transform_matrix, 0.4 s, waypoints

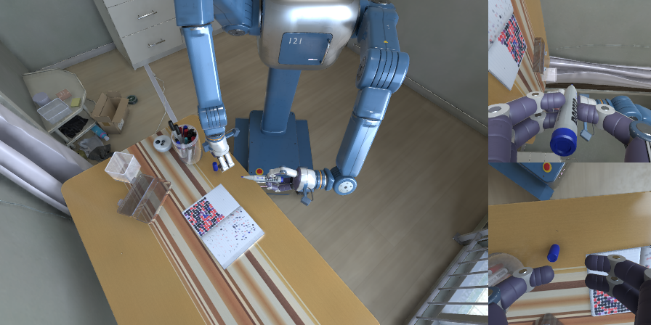R 477 -275 94, 3 1 -100, 79 61 3, 32, tips 0 -25 130, 12 24 131, -12 24 130. L 572 -117 162, 1 -100 0, 0 0 100, 9, tips 0 14 129, 12 -13 131, -12 -11 131. Camera 902 -186 824, -50 0 -87, -3 100 2
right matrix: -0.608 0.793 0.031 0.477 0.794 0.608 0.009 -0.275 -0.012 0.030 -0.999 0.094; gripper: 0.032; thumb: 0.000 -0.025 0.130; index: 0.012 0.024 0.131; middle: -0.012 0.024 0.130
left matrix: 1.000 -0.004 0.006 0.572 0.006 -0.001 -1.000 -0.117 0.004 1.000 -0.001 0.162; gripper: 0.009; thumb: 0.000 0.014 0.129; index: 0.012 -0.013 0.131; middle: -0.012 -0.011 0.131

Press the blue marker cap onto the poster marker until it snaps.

right matrix: -0.277 0.961 0.003 0.458 0.961 0.277 -0.001 -0.297 -0.001 0.002 -1.000 0.071; thumb: 0.000 -0.026 0.130
left matrix: 1.000 -0.004 0.005 0.572 0.005 -0.001 -1.000 -0.117 0.004 1.000 -0.001 0.162; gripper: 0.000; thumb: 0.000 0.006 0.124; index: 0.012 -0.003 0.126; middle: -0.012 -0.003 0.127
